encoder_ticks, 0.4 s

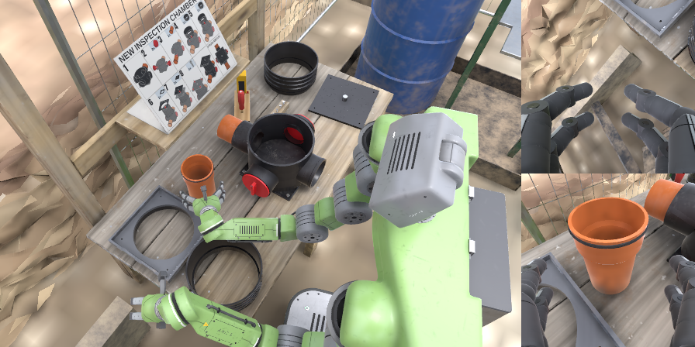R joints -14 11 11 67 -33 -88 -161, 617 -273 171, 46 -73 -51, -85 -52 -1, 126, tips 18 -74 147, 18 74 146, -18 74 146, -18 -74 146. L joints 3 -10 48 89 44 -113 58, 592 197 320, 56 -8 -82, -78 -39 -49, 33, tips 18 24 146, 18 -25 147, -18 -24 146, -18 24 147. Torso joints 693. Base. Camera 209 424 1474, 14 -53 -83, -96 -26 0
1884,2176,2171,2807,1674,1044,214,126,18,-74,147,18,74,146,-18,74,146,-18,-74,146,2082,1935,2596,3057,2544,761,2710,33,18,24,146,18,-25,147,-18,-24,146,-18,24,147,693,0,0,2048

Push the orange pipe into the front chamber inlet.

1911,2198,2152,2770,1641,1098,197,126,18,-74,147,18,74,146,-18,74,146,-18,-74,146,2082,1934,2596,3058,2544,760,2710,33,18,24,146,18,-24,147,-18,-24,146,-18,23,146,693,0,0,2048
